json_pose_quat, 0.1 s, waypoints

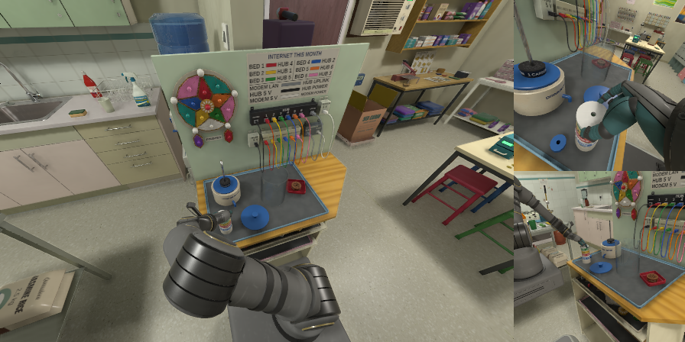R 433 150 125, 53 1 -85, 2 -100 0, 35, tips 13 6 105, 13 71 106, 6 37 55. Base. Head -18 44. Camera 17 134 765, 68 -22 -69, -31 -95 0
{"arm": {"position": [0.433, 0.150, 0.125], "rotation": [0.004, -0.962, -0.010, -0.274], "gripper": 0.035, "thumb": [0.013, 0.006, 0.105], "index": [0.013, 0.071, 0.106], "middle": [0.006, 0.037, 0.055]}, "base": [0.000, 0.000, 0.000], "head": [-0.315, 0.768]}

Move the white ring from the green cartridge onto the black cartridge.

{"arm": {"position": [0.443, 0.147, 0.165], "rotation": [0.005, -0.962, -0.009, -0.274], "gripper": 0.020, "thumb": [0.014, 0.015, 0.104], "index": [0.014, 0.062, 0.105], "middle": [0.006, 0.037, 0.054]}, "head": [-0.313, 0.768]}
